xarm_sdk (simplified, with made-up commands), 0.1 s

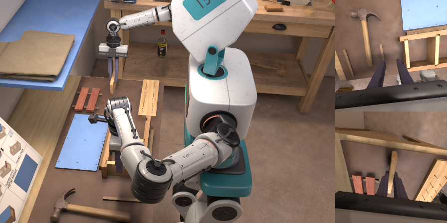R 470 -421 905, 0 26 -97, -100 1 1, 14. L 358 189 1000, 0 0 -100, -2 -100 0, 36. Base. Camera 235 1003 1974, -2 -75 -66, -100 -3 6
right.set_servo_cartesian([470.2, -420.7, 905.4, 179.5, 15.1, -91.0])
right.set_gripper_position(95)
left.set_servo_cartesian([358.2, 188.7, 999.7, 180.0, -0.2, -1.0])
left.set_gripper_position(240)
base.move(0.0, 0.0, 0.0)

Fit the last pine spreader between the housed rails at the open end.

right.set_servo_cartesian([470.3, -420.2, 924.1, 179.5, 15.1, -91.0])
right.set_gripper_position(0)
left.set_servo_cartesian([358.2, 188.5, 999.9, 179.9, -0.3, -1.0])
base.move(-0.1, 0.0, 0.0)
